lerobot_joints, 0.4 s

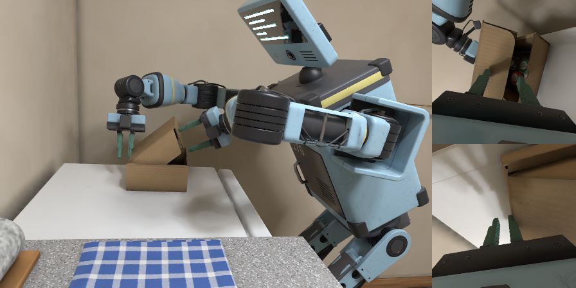R joints 121 10 -82 47 100 -83 129, 671 -49 926, 2 34 -94, -100 3 -1, 19. L joints 130 22 -97 132 31 -81 16, 484 -22 990, 80 -36 -47, -50 2 -86, 58. Torso joints 354. Base. Camera 576 923 1225, -18 -95 -25, -98 16 9
{"right_j1.pos": 121.0, "right_j2.pos": 10.0, "right_j3.pos": -82.0, "right_j4.pos": 47.4, "right_j5.pos": 100.0, "right_j6.pos": -83.2, "right_j7.pos": 128.5, "right_grip.pos": 18, "left_j1.pos": 129.6, "left_j2.pos": 22.3, "left_j3.pos": -97.1, "left_j4.pos": 132.2, "left_j5.pos": 31.2, "left_j6.pos": -81.4, "left_j7.pos": 15.6, "left_grip.pos": 53, "t1.pos": 354.3, "forward.pos": 0.0, "left.pos": 0.0, "turn_left.pos": 0.0}

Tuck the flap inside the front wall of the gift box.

{"right_j1.pos": 121.5, "right_j2.pos": 10.0, "right_j3.pos": -81.8, "right_j4.pos": 47.5, "right_j5.pos": 100.1, "right_j6.pos": -83.6, "right_j7.pos": 128.6, "right_grip.pos": 18, "left_j1.pos": 127.8, "left_j2.pos": 22.3, "left_j3.pos": -98.4, "left_j4.pos": 132.1, "left_j5.pos": 34.8, "left_j6.pos": -79.4, "left_j7.pos": 17.3, "left_grip.pos": 53, "t1.pos": 350.4, "forward.pos": 0.0, "left.pos": 0.0, "turn_left.pos": 0.0}
